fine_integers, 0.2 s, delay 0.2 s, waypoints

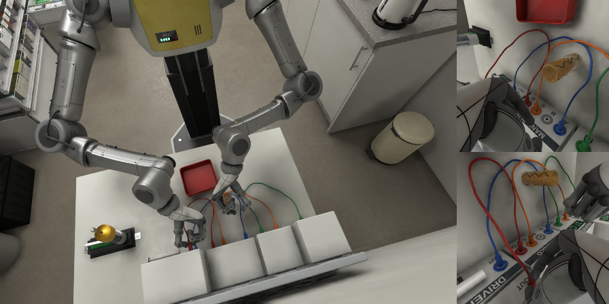R 756 -130 1020, 77 -24 -59, -4 90 -42, 1, tips 17 37 122, 19 63 124, 7 47 80, -11 43 71. L 697 42 1019, 79 29 -53, 0 87 48, 9, tips 17 -33 122, 18 -70 124, 7 -47 80, -11 -43 71. Base. Camera 870 1 1811, -44 7 -90, 25 97 -5
75567,-12962,102006,-2801,22212,-4716,148,1749,3726,12205,1902,6313,12397,698,4673,7998,-1066,4325,7136,69664,4180,101889,2769,21660,5594,917,1672,-3270,12239,1789,-6951,12378,682,-4661,7973,-1077,-4331,7116,0,0,0

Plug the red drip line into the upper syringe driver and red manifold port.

75656,-12938,102028,-2582,22450,-4887,0,2159,6906,10537,2620,3419,10237,698,4676,7701,-1066,4326,6837,69694,4200,101868,2720,21513,5654,1017,1659,-3291,12237,1809,-6949,12420,677,-4681,8005,-1075,-4331,7126,45,4,-5
